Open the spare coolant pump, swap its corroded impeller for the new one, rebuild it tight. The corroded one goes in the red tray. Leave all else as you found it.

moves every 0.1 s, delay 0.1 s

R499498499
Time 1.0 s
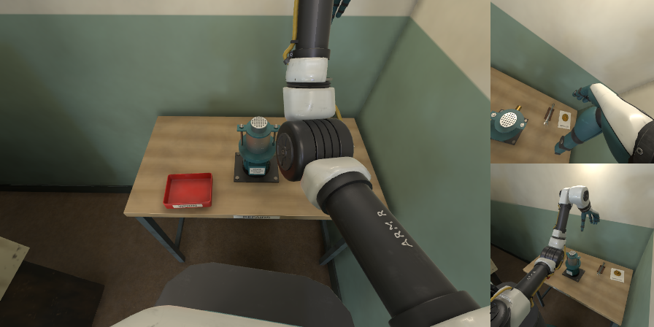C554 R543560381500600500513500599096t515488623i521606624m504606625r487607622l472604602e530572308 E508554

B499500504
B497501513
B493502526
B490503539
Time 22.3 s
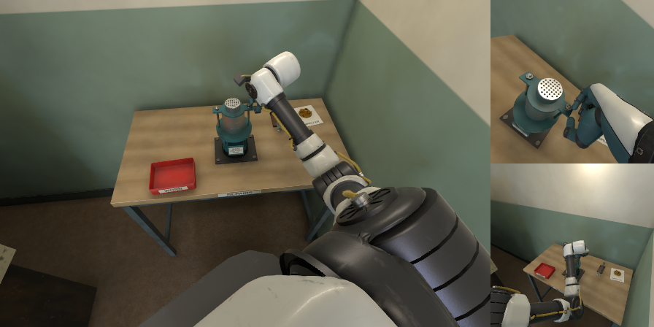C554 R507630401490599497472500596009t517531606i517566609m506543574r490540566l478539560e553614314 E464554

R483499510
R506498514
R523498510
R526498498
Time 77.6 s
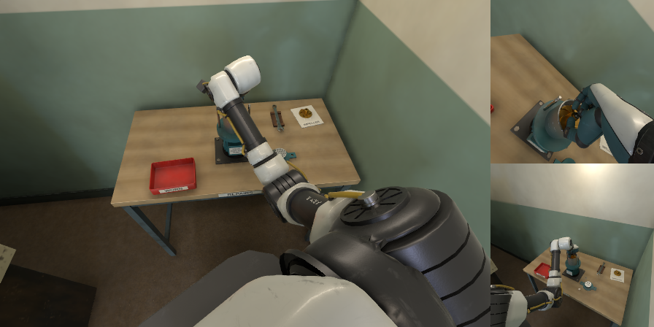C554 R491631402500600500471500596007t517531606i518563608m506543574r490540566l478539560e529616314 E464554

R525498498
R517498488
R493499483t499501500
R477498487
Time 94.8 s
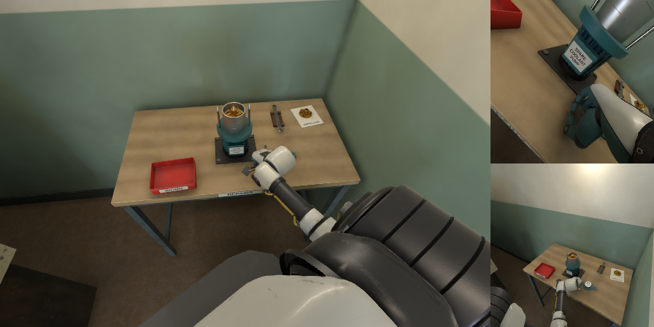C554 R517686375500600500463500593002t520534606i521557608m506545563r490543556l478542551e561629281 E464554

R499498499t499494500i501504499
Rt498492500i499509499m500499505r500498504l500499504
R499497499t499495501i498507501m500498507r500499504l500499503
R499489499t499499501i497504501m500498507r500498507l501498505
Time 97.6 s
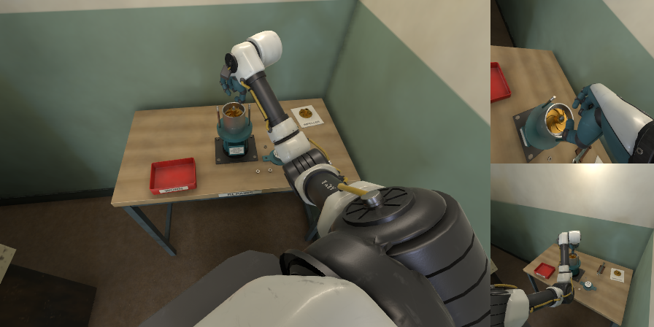C554 R494620402500600500434500575013t518527607i518566608m506543574r490541566l478539560e539610321 E464554

hold
hold
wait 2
Rt500498504i499504505m500500504
Rt500488514i500516515m499505523
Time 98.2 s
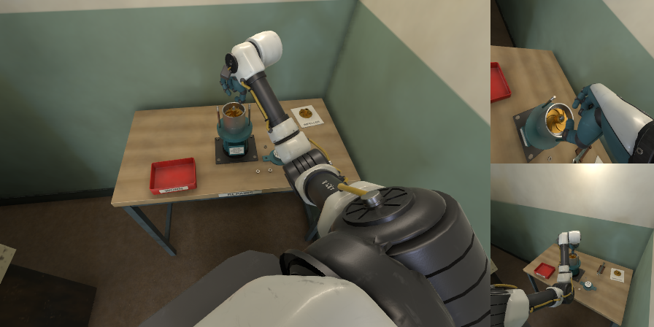C554 R494620402500600500434500575013t518527607i518567608m506543574r490541566l478539560e540610321 E464554

Rt499473517i503530516m499529544
Rt498466511i505531509m500552543
Rt498473503i506521501m501555525
Rm501533506
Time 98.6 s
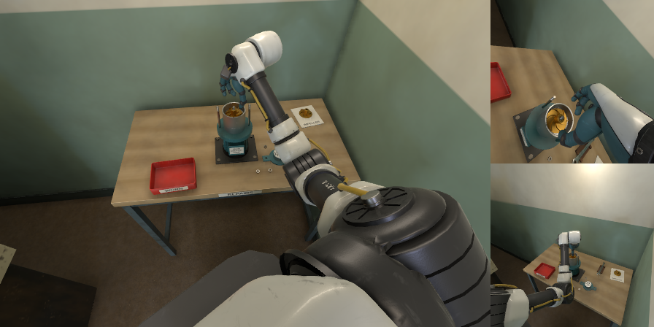C554 R494620402500600500434500575080t516496624i521601625m505581623r490541566l478539560e540610321 E464554

Rt499495499m501516500
hold
hold
hold
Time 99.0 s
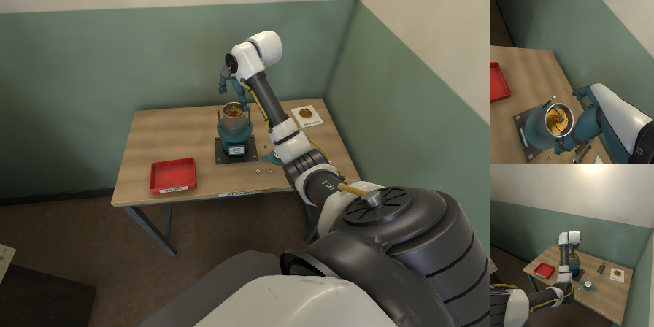C554 R494620402500600500434500575096t515488623i524606624m506606625r490541566l478539560e540610321 E464554

R500507498
R500516498
R499525498
R499525499
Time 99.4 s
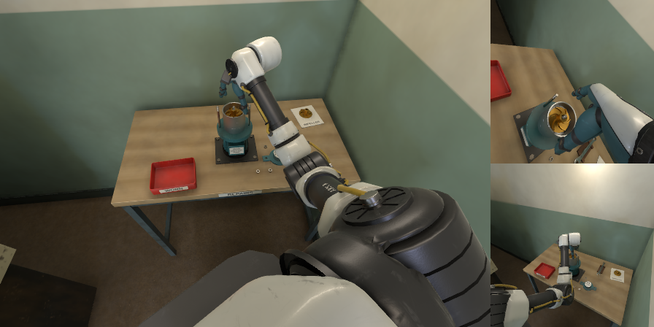C554 R494626402500600500434500575096t515488623i524606624m506606625r490541566l478539560e540612319 E464554

R500522499
R500515499
R500507498
hold
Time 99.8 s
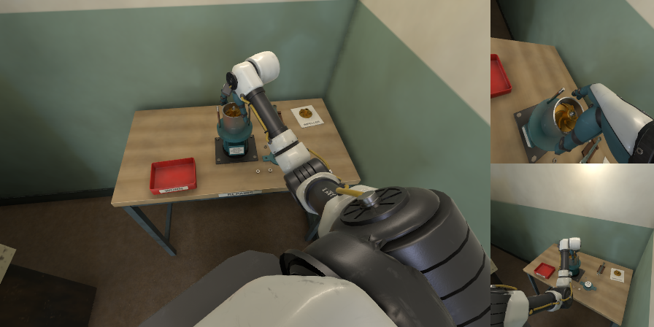C554 R494633402500600500434500575096t515488623i524606624m506606625r490541566l478539560e540614317 E464554

hold
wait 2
Rt500509501i500495501m500494500
hold
Rt500508501i500494500m500495500
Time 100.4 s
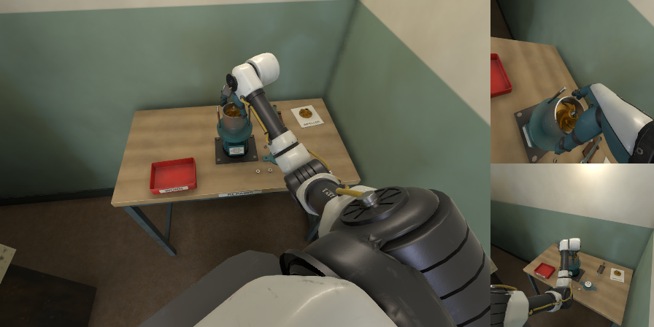C554 R494633402500600500434500575095t515493624i524602625m506603625r490541566l478539560e541614317 E464554

Rt500506500i500495500m500494500
Rt500506500i500495500
Rt500506500i500494500m500495500
Rt500506500i500495500m500495500
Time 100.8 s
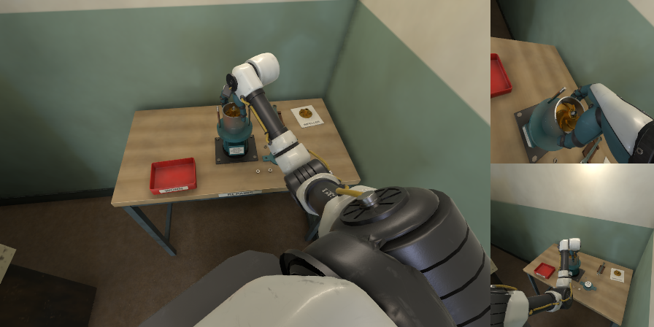C554 R494633402500600500434500575078t515502624i523594625m506595625r490541566l478539560e541614317 E464554

Rt500501500i500495500m500495500
Ri500501500m500495500
Rt500507500i500497500m500498500r500500499
Rt500517500i500493501m500496500r500500497l501500498
Rt501525499i499489501m500491500
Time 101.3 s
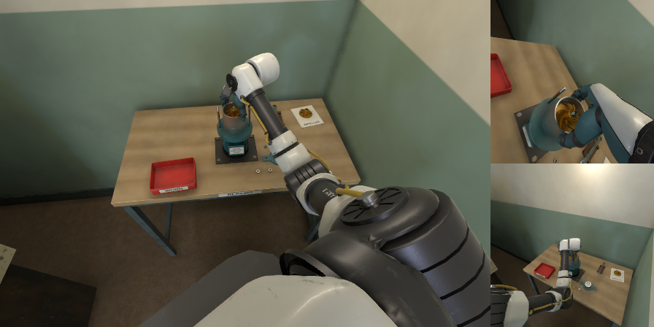C554 R494633402500600500434500575074t515503624i524593625m506592625r490541565l479539559e541614317 E464554

R500495499t501525499i499488501m500489500r500500497l501500497
R499491499i499487500m500488499r500500497
R499482499i499486500r500500497l501500497
R499473499t502524498r500500497
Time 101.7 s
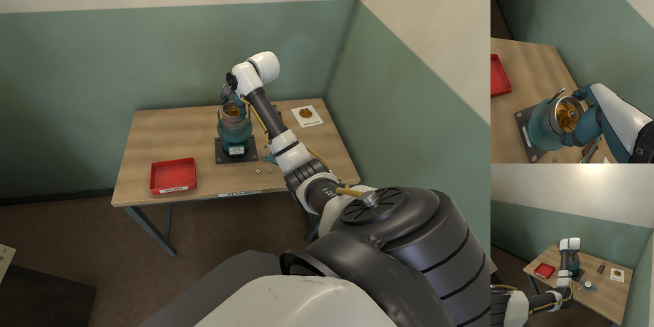C554 R494631402500600500434500575073t515504624i524592625m506592625r490540562l479539556e540613317 E464554

R500464499i499487500r500500497l500500498
R500459498l500500498
R500466498r500501497l500500498
R500480498
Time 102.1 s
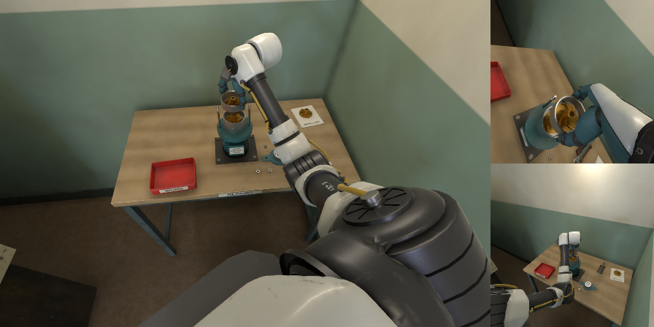C554 R494618402500600500434500575073t515504624i524592625m506592625r490540558l479539553e539609322 E464554

hold
Rr499501499l500501499
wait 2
R496496490500499500500r500501499l500501499
R491496480500498500500
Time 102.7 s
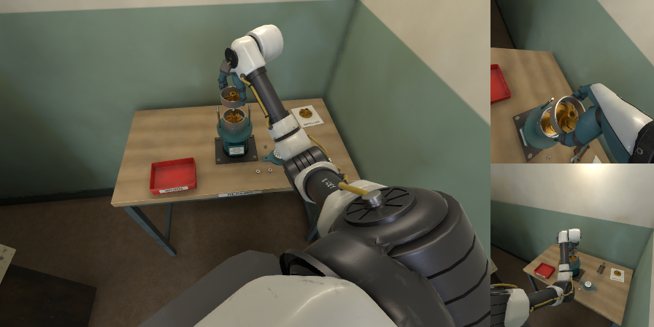C554 R494617402500600500434500575073t515504624i524592625m506592625r490542557l479540552e539609322 E464554

R484500467500496500500
R480507458500495500500
R478517452500493500500
R478526452500492500500
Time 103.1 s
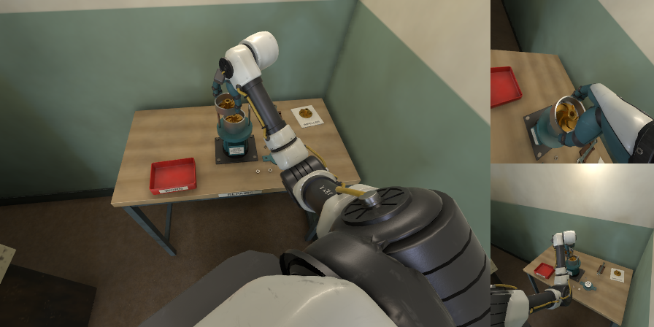C554 R488619389500600500430500571073t515504624i524592625m506592625r490542556l478541551e537617314 E464554

R481537457500490500500
R483545464500489500500
R487551472500489500500
R490553478499490500500
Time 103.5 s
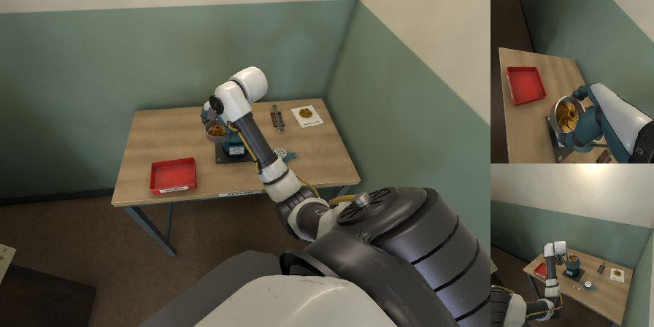C554 R481635374500600500421500561073t515504624i524592625m506592625r490542556l478541551e535626299 E464554

R493556483500490500500
R494558487500490500500
R496558491500491500500
R498555494500493500500
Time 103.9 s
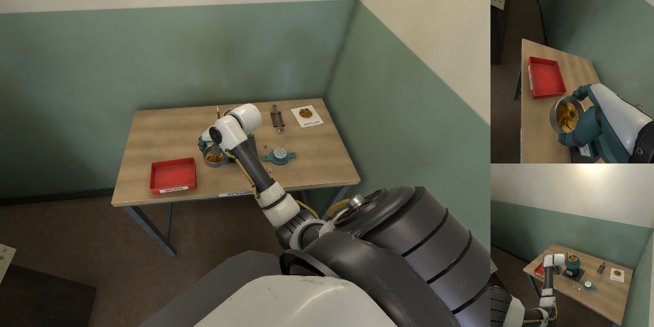C554 R478658368500600500413500550073t515504624i524592625m506592625r490542556l478541551e536630290 E464554

R499548496500495500500
R499538497
R499525499501499500500
R500514499
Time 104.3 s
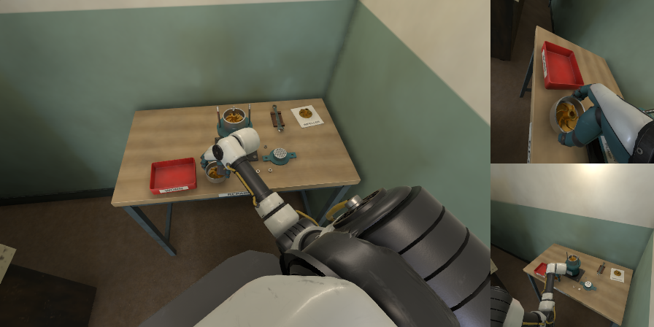C554 R478676367500600499411500545073t515504624i524592625m506592625r490542556l478541551e536631287 E464554

R500505499
hold
hold
hold
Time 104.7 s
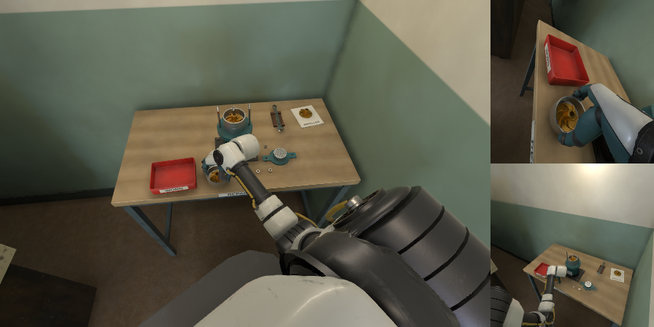C554 R478679367500600500410500545073t515504624i524592625m506592625r490542556l478541551e536631287 E464554

hold
R499498499t502518499i499490500m500492499l500501500
Rt501506500i500497500m500497500l500501500
Rt500499500i500501500m500501500l500499500
Rt500497500i500503500m500503500l500499500
Rt500496500i500505500m500505500
R500496499t500484498i500510500m500514500r500500503l501499503
R500489499t500486498m500512500r500499504
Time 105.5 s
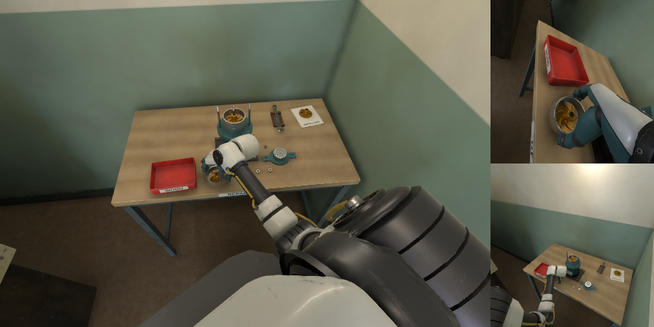C554 R478679367500600500411500545088t515496624i524600625m506599626r490542557l478540552e535631287 E464554

R500478499t500491499i500506499r500498507l501499506
R500465500r500500504
R500454501500502500500r500500504
R499445504500505500500t500501500r500500502l500500502
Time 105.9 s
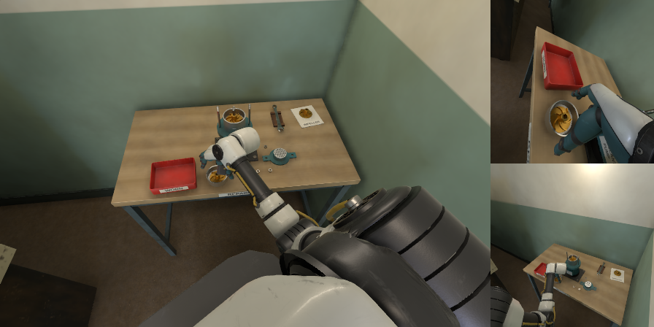C554 R478667367500600500411500545096t515487623i524604625m506606625r490541563l479539557e536631289 E464554

R498441507500507500500r500500502
R497439513500509500500r500500502l500500502
R497440519500511500500r500499501
R498443528499512500500r500499501
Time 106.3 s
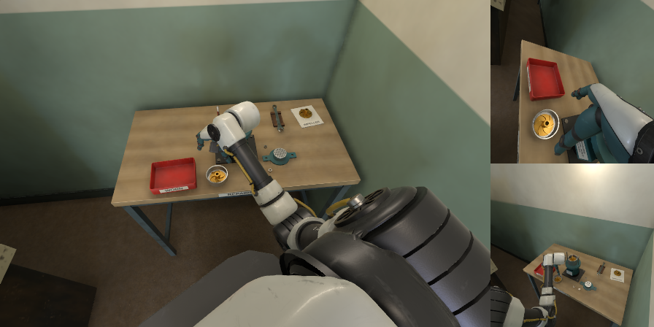C554 R477645372500600500417499555096t515487623i524604625m506607625r490541565l478539559e533628296 E464554

R501449535499512499500
R507456542500511499500
R515464545500511500500
R526474544500510500500
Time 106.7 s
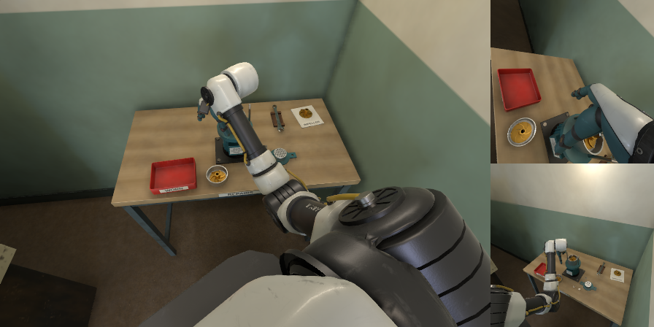C554 R480628388500600500426501568096t515488623i524604625m506607625r490540566l478539560e529618311 E464554

R534482540501509500500
R535490530501507500500
R529497520
R517508509500502500500
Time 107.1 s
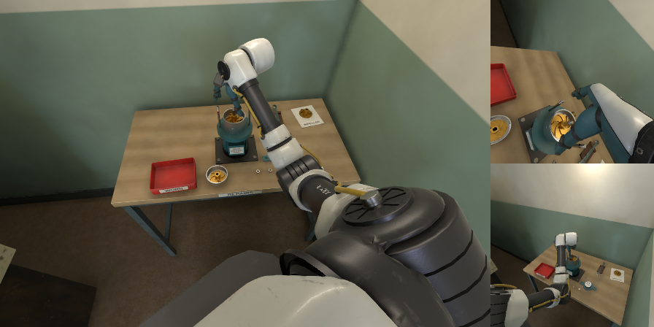C554 R492624401500600499433500574096t515488623i524604625m506607625r490540566l478539560e538612319 E464554

R507518503
R500529499
R499533499
R500530498
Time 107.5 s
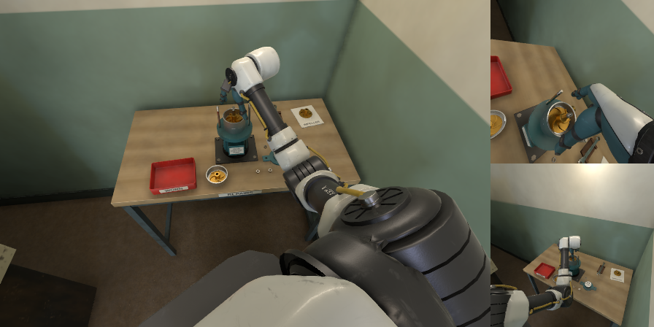C554 R494634402500600499434501575096t515488623i524604625m506607625r490540566l478539560e540614317 E464554

R500521499501500500500
R500510498
hold
R500498498
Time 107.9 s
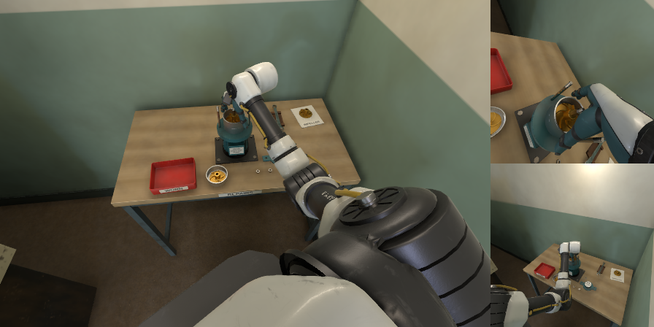C554 R494640402500600500434500575096t515488623i524604625m506607625r490540566l478539560e540616315 E464554

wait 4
R500498499
hold
hold
Rt500509502i500495501m500495500
Ri500495501
Ri500497500m500495500
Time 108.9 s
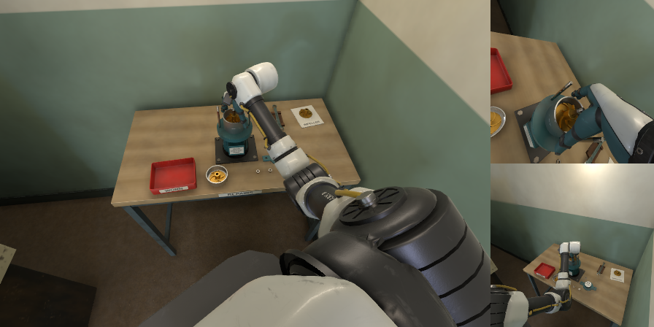C554 R494640402500600500434500575095t515492624i524599626m506604625r490540566l478539560e540616315 E464554

Rt500500501i500506498m500495500
Rt500498500m500495500
Rm500495500
Rm500495500
